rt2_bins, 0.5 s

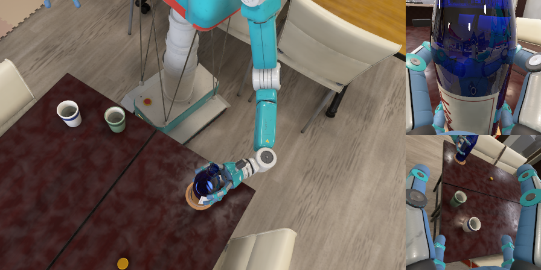R 393 -53 1071, 16 90 -41, 97 -23 -12, 126, tips 0 -73 123, 72 0 123, 0 72 123, -72 0 123. L 437 552 830, 95 -30 1, -22 -66 72, 96, tips 0 56 123, 53 0 123, 0 -53 123, -51 0 123. Camera 683 649 1737, -36 -22 -91, -72 69 12

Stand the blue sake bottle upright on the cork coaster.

0 128 128 128 128 128 128 0 128 128 128 128 128 128 128 128 128 128 128 128 128 128 127 128 127 128 61 128 156 132 166 128 138 128 90 138 92 128 137
